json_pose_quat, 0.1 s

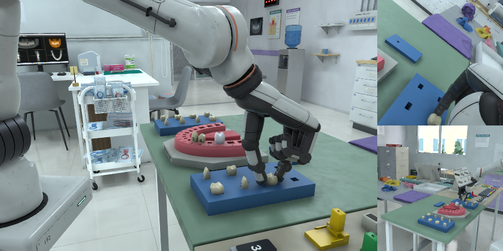R 668 -23 50, 0 -1 -100, 92 39 0, 7, tips 21 45 176, 23 84 178, 9 62 97, -14 57 86, -30 57 78. Base. Camera 571 -543 301, -12 95 -28, 99 12 -2
{"arm": {"position": [0.668, -0.023, 0.050], "rotation": [0.001, 0.551, 0.834, -0.003], "gripper": 0.007, "thumb": [0.021, 0.045, 0.176], "index": [0.023, 0.084, 0.178], "middle": [0.009, 0.062, 0.097], "ring": [-0.014, 0.057, 0.086], "little": [-0.030, 0.057, 0.078]}, "base": [0.000, 0.000, 0.000]}

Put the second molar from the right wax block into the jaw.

{"arm": {"position": [0.668, -0.024, 0.073], "rotation": [0.001, 0.551, 0.835, -0.003], "gripper": 0.000, "thumb": [0.023, 0.062, 0.171], "index": [0.025, 0.069, 0.173], "middle": [0.009, 0.062, 0.093], "ring": [-0.014, 0.058, 0.082], "little": [-0.030, 0.058, 0.075]}}
